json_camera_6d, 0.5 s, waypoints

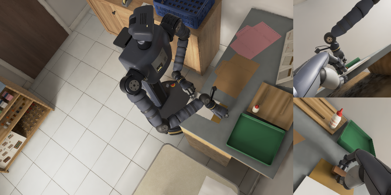R 512 110 1629, 29 37 88, 82 38 -43, 15, tips 15 30 124, 24 60 125, 6 60 125, -10 43 56, -22 42 50. L 334 -2 1737, 59 80 7, -5 -5 100, 6, tips 15 -36 123, 24 -56 125, 6 -58 125, -10 -41 56, -22 -41 51. Base. Camera 2454, -25 -35 -90
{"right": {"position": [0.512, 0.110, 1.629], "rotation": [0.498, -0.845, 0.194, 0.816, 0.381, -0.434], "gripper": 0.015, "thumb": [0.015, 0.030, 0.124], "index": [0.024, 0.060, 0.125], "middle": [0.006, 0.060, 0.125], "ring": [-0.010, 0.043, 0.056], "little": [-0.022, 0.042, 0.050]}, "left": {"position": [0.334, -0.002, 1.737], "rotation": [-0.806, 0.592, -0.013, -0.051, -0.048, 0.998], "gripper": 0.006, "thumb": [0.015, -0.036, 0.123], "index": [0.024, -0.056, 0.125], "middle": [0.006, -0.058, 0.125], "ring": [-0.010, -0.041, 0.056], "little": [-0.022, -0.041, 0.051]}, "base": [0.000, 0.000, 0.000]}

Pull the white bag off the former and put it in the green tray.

{"right": {"position": [0.532, 0.099, 1.627], "rotation": [0.496, -0.846, 0.194, 0.817, 0.379, -0.434], "gripper": 0.001, "thumb": [0.017, 0.047, 0.118], "index": [0.023, 0.051, 0.122], "middle": [0.005, 0.052, 0.122], "ring": [-0.010, 0.043, 0.056], "little": [-0.021, 0.041, 0.051]}, "left": {"position": [0.316, -0.035, 1.756], "rotation": [-0.807, 0.590, -0.013, -0.059, -0.059, 0.997], "gripper": 0.000, "thumb": [0.016, -0.051, 0.118], "index": [0.022, -0.049, 0.122], "middle": [0.006, -0.047, 0.120], "ring": [-0.010, -0.043, 0.056], "little": [-0.021, -0.041, 0.051]}, "base": [0.000, 0.000, 0.000]}
